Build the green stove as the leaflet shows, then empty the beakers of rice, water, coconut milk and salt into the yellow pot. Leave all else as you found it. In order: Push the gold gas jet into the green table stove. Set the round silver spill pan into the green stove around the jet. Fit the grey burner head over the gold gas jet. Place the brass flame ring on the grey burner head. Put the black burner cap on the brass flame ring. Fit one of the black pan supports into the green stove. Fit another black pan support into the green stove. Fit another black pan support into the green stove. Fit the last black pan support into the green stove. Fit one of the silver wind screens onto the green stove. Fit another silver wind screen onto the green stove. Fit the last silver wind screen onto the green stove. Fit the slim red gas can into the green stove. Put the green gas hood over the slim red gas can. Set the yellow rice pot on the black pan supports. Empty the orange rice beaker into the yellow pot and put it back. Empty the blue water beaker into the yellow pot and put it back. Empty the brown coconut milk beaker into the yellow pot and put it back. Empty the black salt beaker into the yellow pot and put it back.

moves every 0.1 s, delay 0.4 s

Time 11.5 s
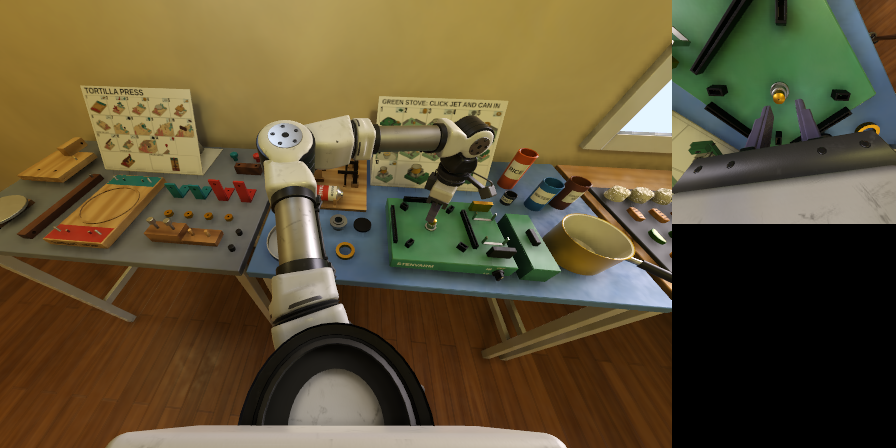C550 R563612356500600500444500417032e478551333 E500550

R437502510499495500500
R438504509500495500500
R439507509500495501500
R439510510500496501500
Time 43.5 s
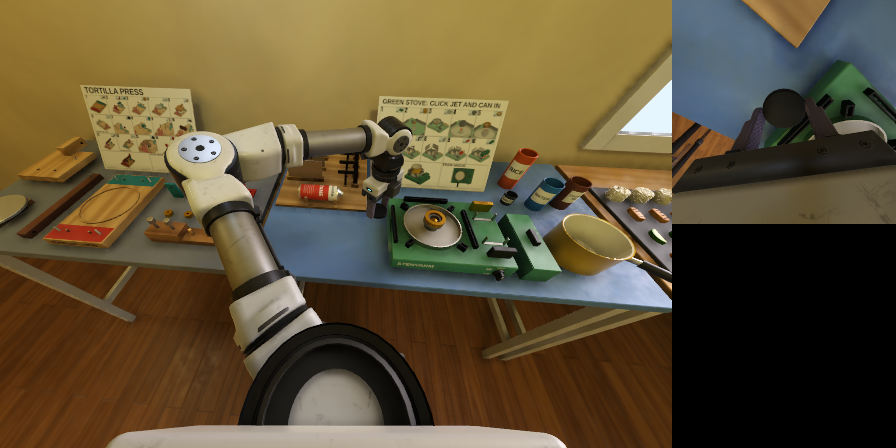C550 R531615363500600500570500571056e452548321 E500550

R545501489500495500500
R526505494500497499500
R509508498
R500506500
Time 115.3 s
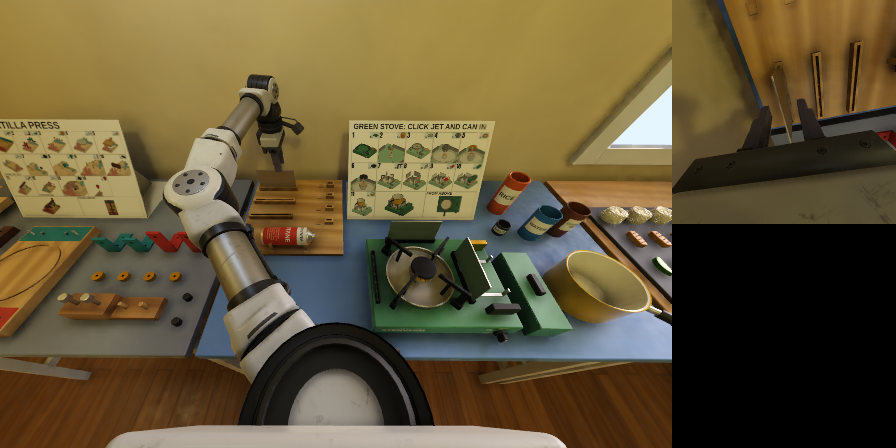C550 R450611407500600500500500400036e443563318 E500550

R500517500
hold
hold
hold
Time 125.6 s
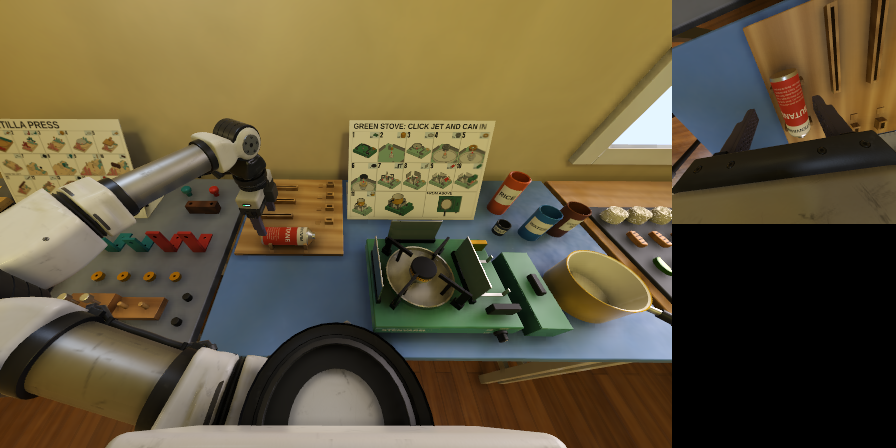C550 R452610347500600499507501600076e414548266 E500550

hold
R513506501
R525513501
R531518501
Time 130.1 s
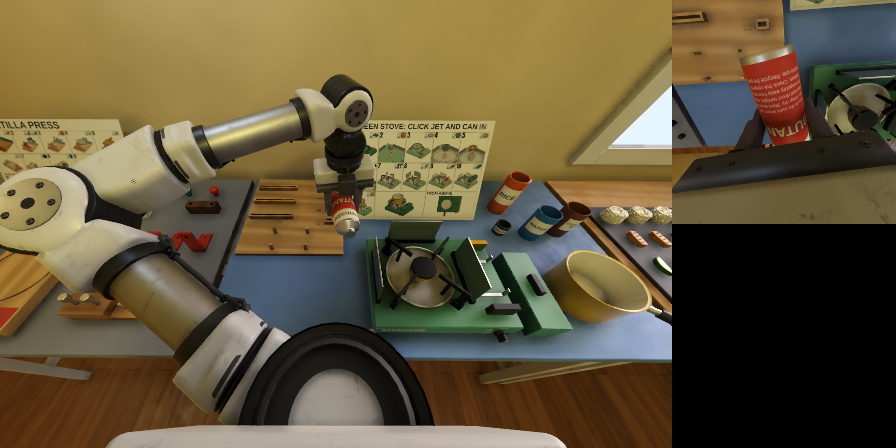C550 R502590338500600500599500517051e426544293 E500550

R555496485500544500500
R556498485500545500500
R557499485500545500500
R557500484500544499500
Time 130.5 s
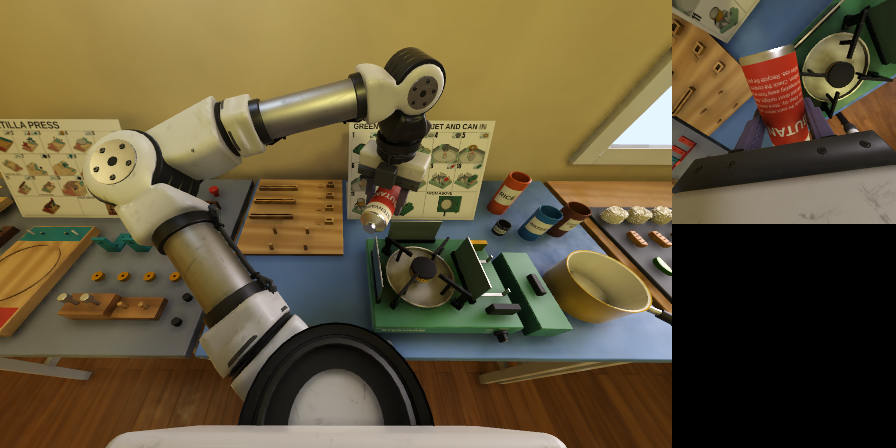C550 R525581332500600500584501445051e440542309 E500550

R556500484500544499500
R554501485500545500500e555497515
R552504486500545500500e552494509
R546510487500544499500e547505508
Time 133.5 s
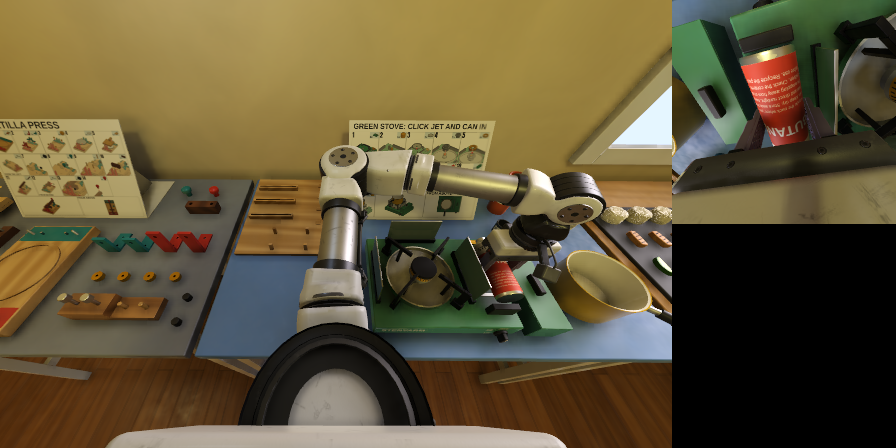C550 R590616314501600500400501500051e503565338 E500550

R500515499
R500512500
R500509500
R500512500
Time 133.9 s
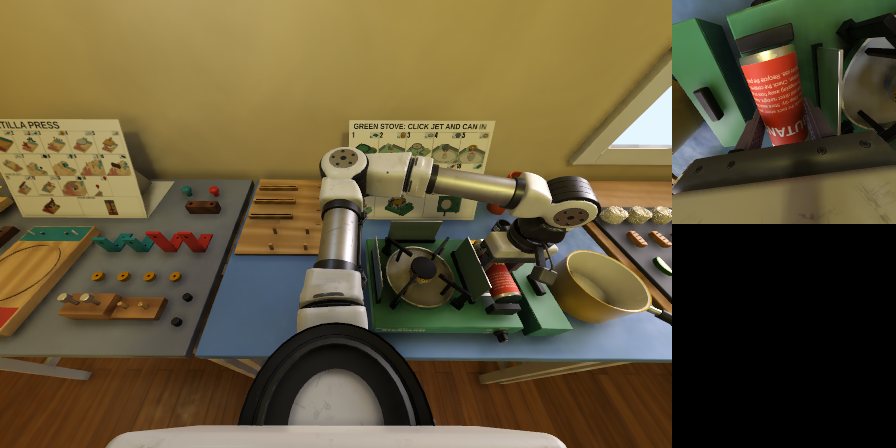C550 R590619314500600500400500500051e503566338 E500550

R500515500
hold
hold
R500506500
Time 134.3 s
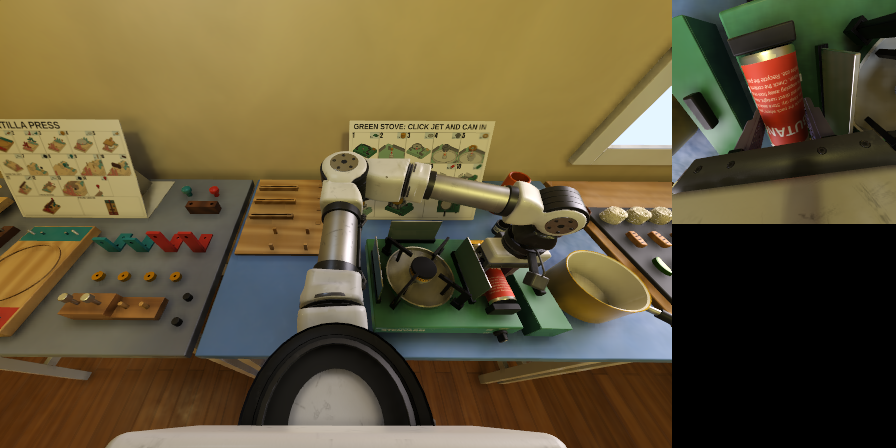C550 R590623314501600500400501500051e503568338 E500550

R500498500
R500497500
R499496500
hold
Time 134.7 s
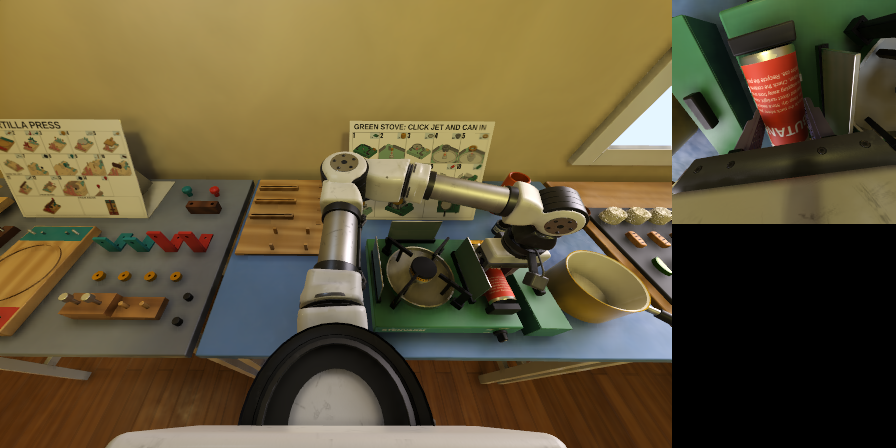C550 R590623314501600500400501500051e503569338 E500550

hold
R499497500500500501511
hold
hold
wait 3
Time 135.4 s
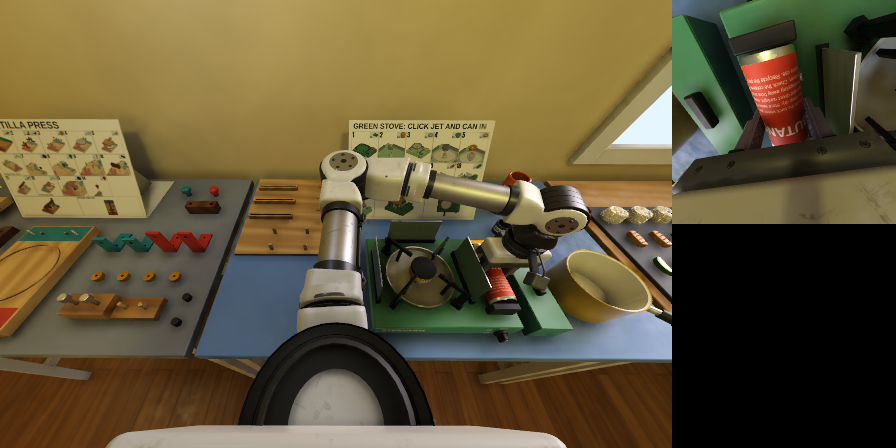C550 R590622314501600500400501500051e502568338 E500550

hold
hold
R500491500
R500480500
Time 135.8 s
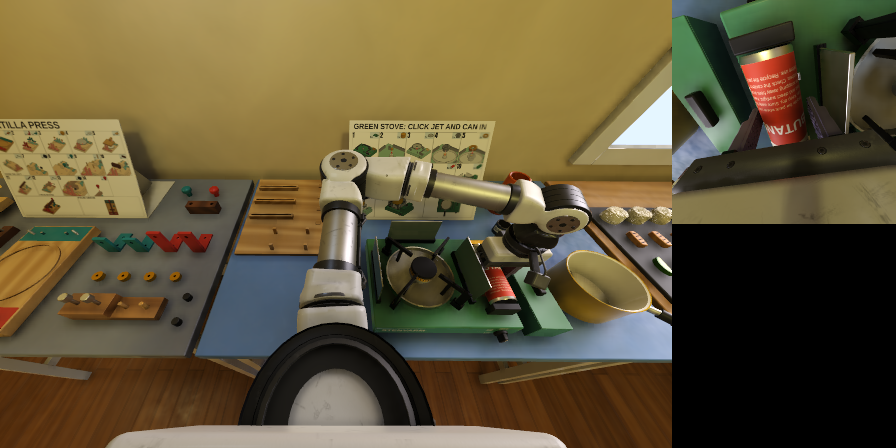C550 R590622314501600500400501500062e503567338 E500550

R500472500
R501471500500498500500
R505480500500484500500
R509491498500469500500
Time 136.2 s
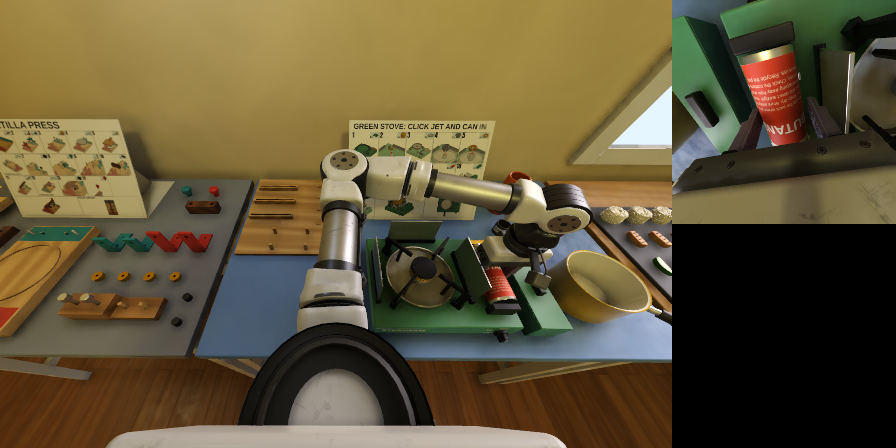C550 R590620314500600500400500500062e503567338 E500550

R511497497499460500500
R512498497499457500500e512494498
R512498497500456500500
R512499497500456500500
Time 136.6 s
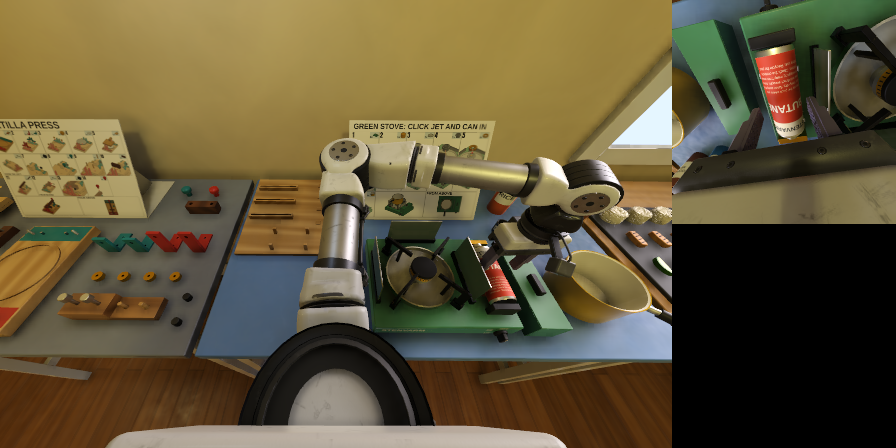C550 R591609314500600500400500491062e504561337 E500550

R512499497500455500500
R512500496500456500500
R513500497500456500500
R513500497500456500500
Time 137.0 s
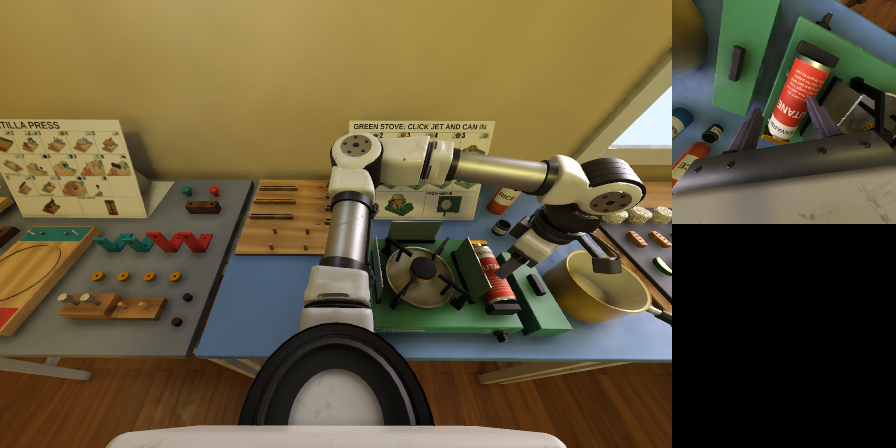C550 R596609312500600500423500436062e509558336 E500550

R512500497499456500500
R512500497499456500500
R512501497500456500500
R513500496500456500500
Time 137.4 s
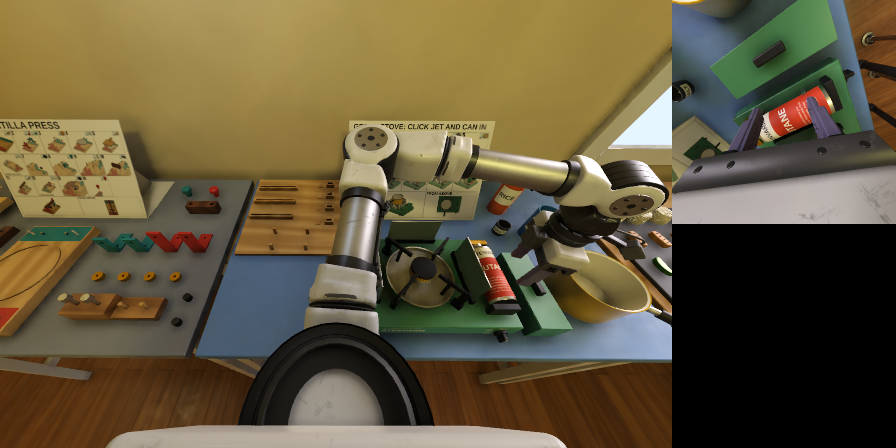C550 R601608311500600501477500403062e514553334 E500550

R512500497500456500500
R513500497500456499500
R512500497500456500500
R512500496500456500500
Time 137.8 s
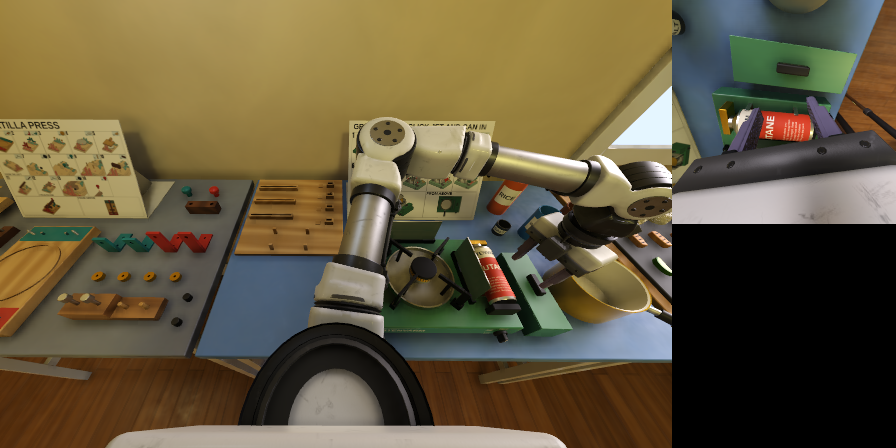C550 R606608310499600500540500409062e519550332 E500550

R511500497500459500500
R510501497500465500500e510502497
R506505498500479500500e507513502
R503509499500492500500e503515504
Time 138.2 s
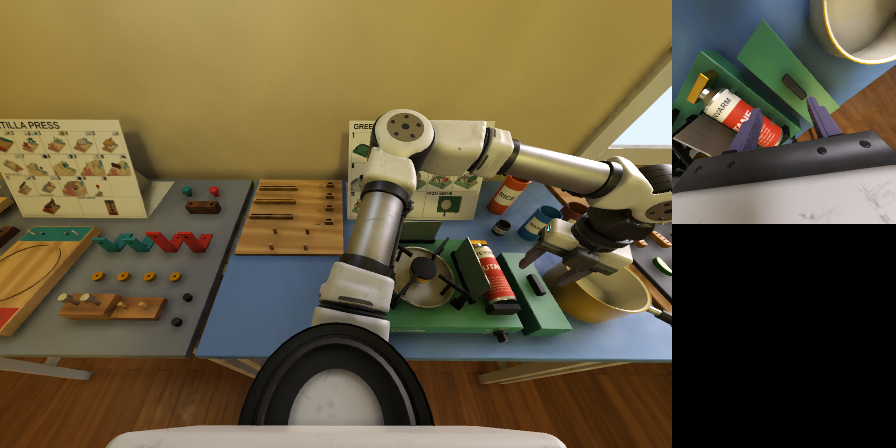C550 R611608308500600500587500451062e524545330 E500550

R500506500e500509503
R500502500e500503501
hold
hold
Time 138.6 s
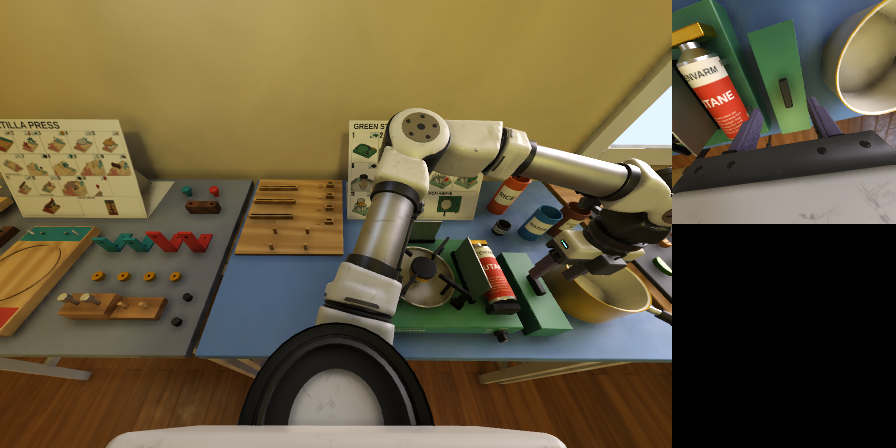C550 R615609307500600500600500498062e528546328 E500550

R502513501500500500474
R503525501
R502529501500501500500
R501523501
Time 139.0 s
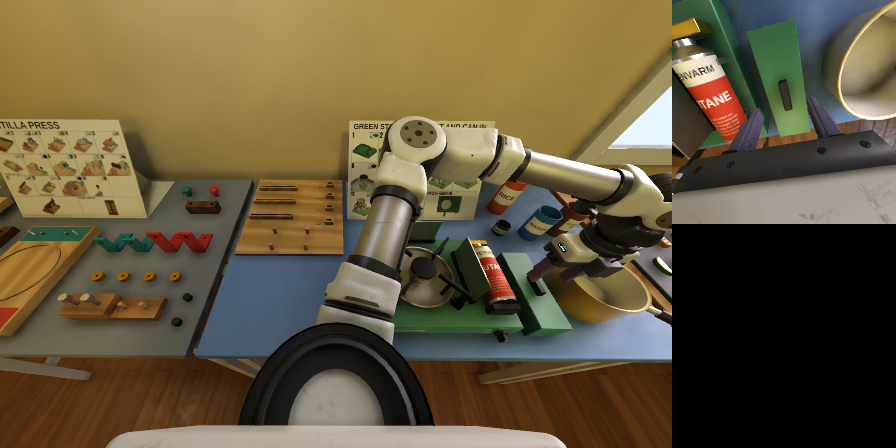C550 R616611307500600500600500499062e528548329 E500550

R500513500
hold
hold
hold
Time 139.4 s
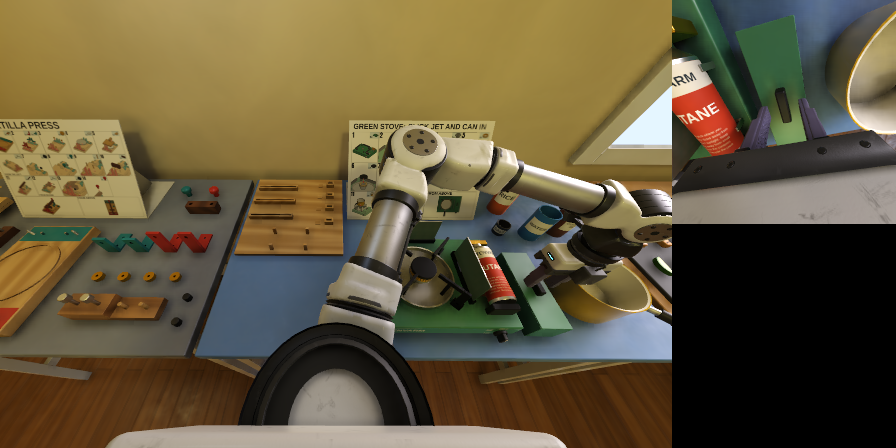C550 R616620308500600500600500498036e529552330 E500550

R500500500500500500464
hold
hold
hold
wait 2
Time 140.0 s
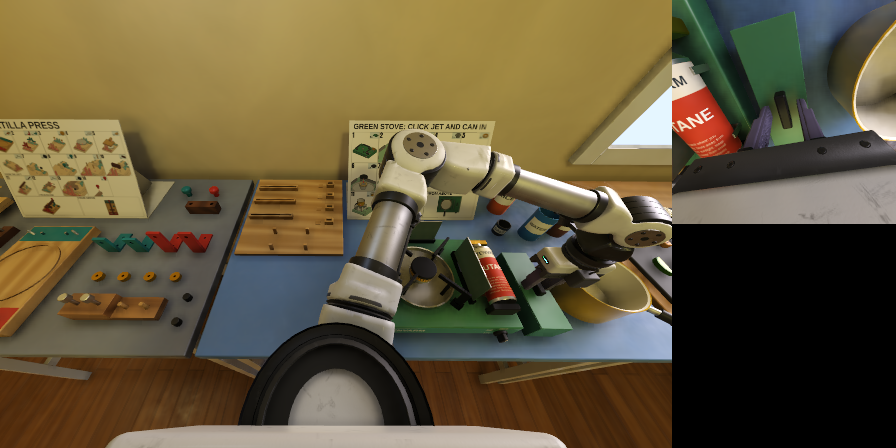C550 R616622307500600500600500498036e530554330 E500550

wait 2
R501493500
R500485501
R495471502
R488460503500499500500
R484451505
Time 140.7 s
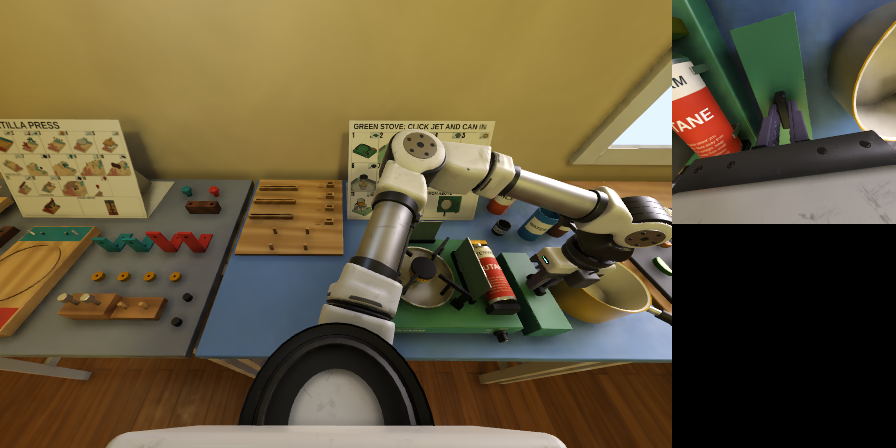C550 R616622307500600500600500498013e530554330 E500550

R482448505e480479499
R480447505e481490502
R477452507e479492502
R469477509500499500500e470497505
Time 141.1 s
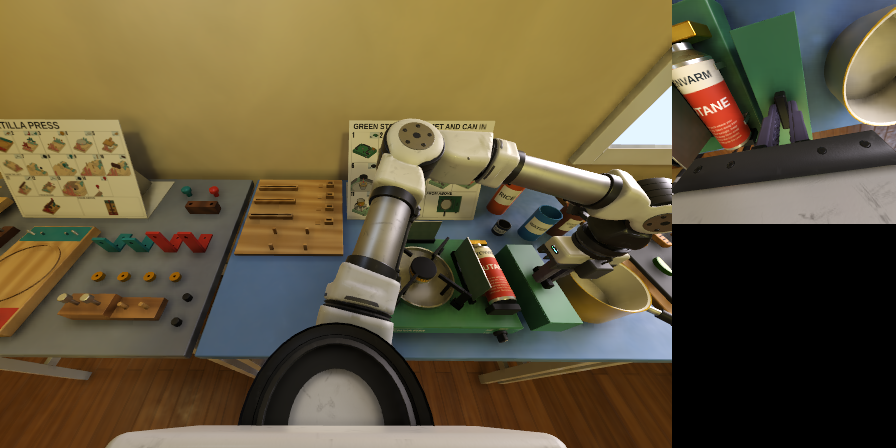C550 R614611308500600500600500499013e527548330 E500550

R462503510
R463520510
R471524508
R484521503
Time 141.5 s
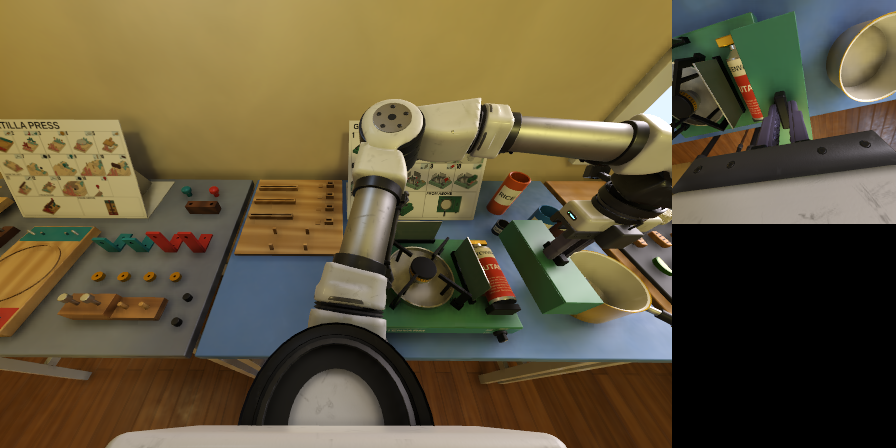C550 R606590310500600500600500499013e518542330 E500550

R495514501
R500507500
hold
hold
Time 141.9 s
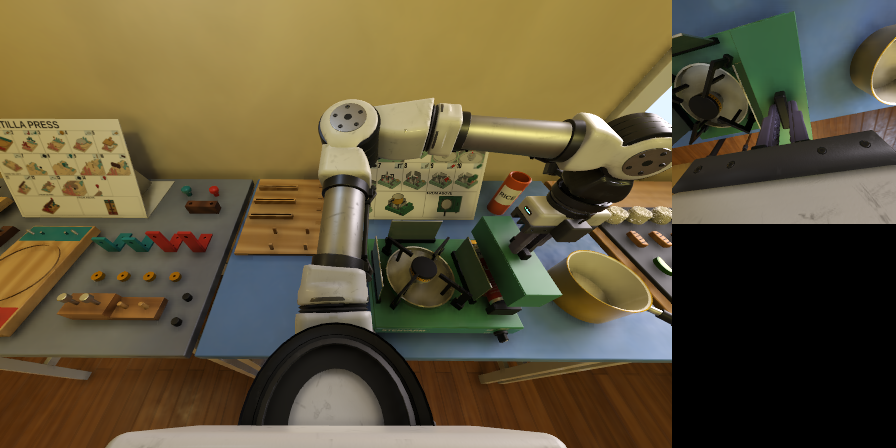C550 R591595314500600500600500500013e503544333 E500550

hold
R500501500
R499503500
R499504500
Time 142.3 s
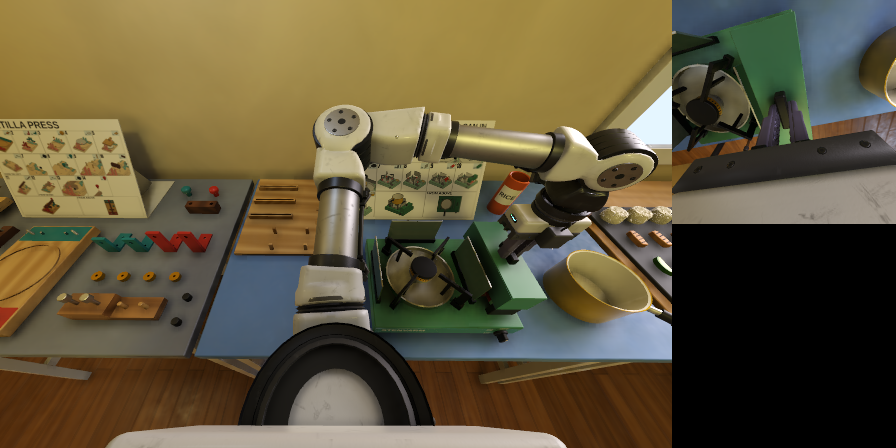C550 R590599315500600500600500500013e502546334 E500550

R500505500
R500507499
R500507499
R500504500
hold
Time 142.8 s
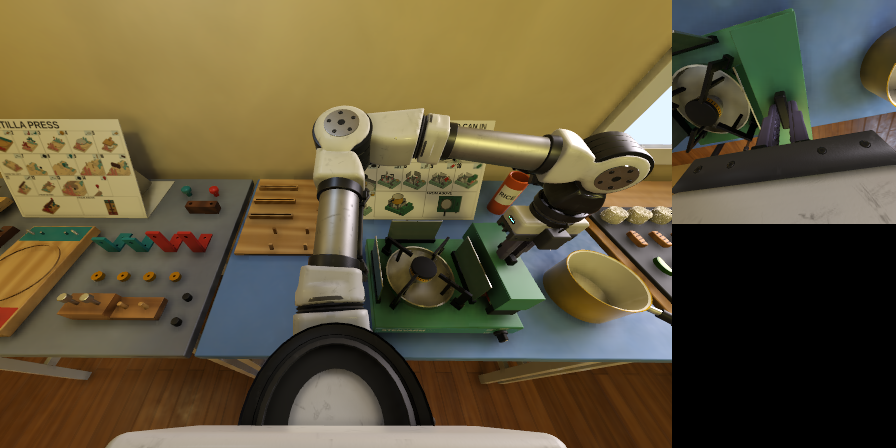C550 R590600315500600500600500500013e502546334 E500550

hold
hold
R500506500
R500513500
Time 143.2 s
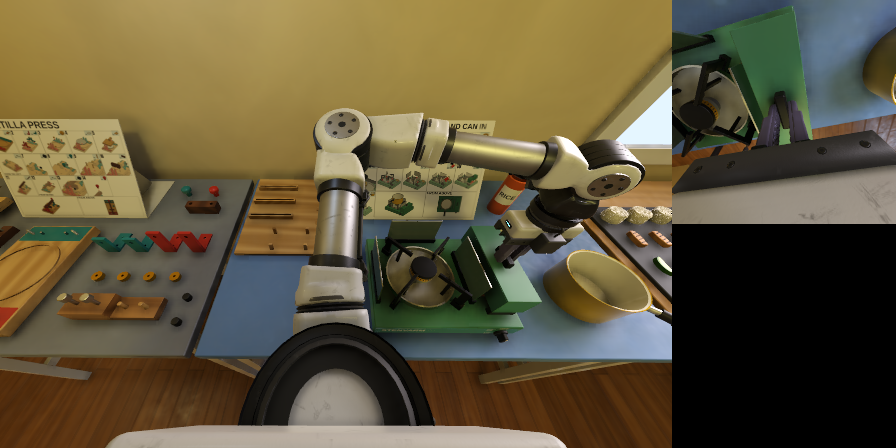C550 R590603314500600500600500500013e502547334 E500550

R500516500
R500515500
R499509499
R499503499
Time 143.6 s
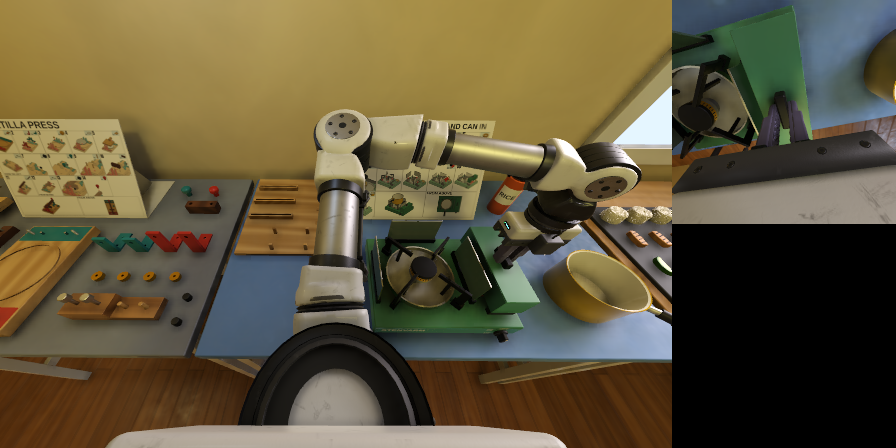C550 R590605315500600500600500500013e502548334 E500550

hold
hold
R500501500500500500523
hold
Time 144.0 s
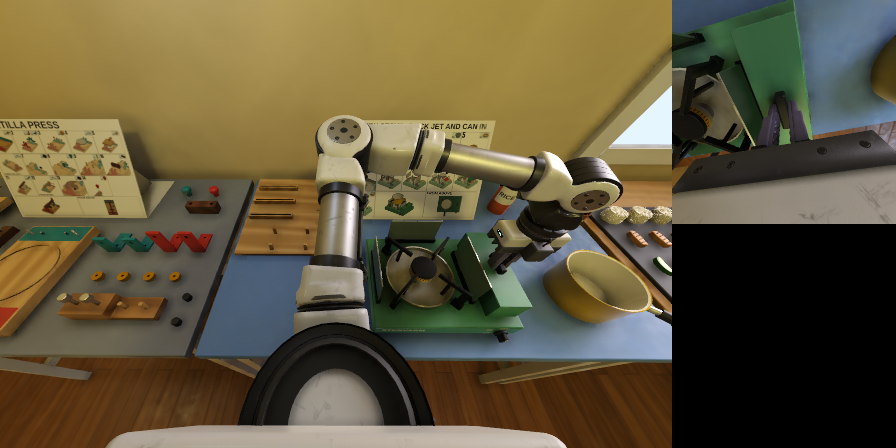C550 R590610314500600500600500500013e502550335 E500550

hold
hold
hold
hold
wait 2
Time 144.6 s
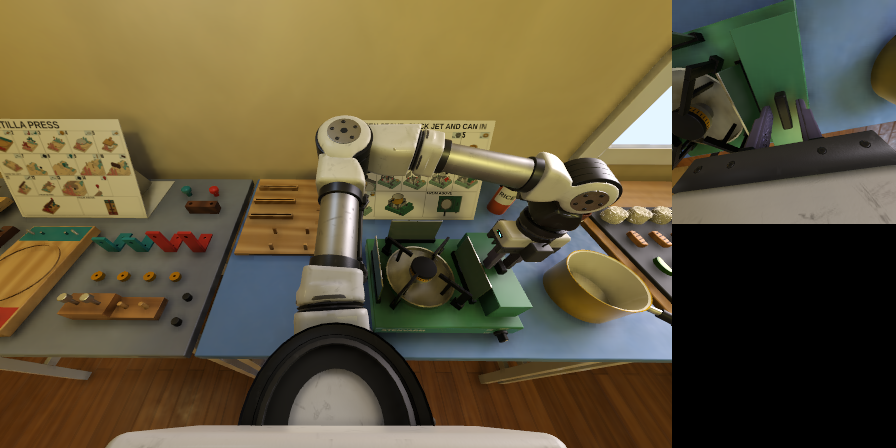C550 R590610314500600500600500500036e502550335 E500550

R500489500
R503477501500501500500
R517473503500508500500
R536478505500515500500e536498496
R554489507500519501500e552505494
R564499509500521500500e561510490
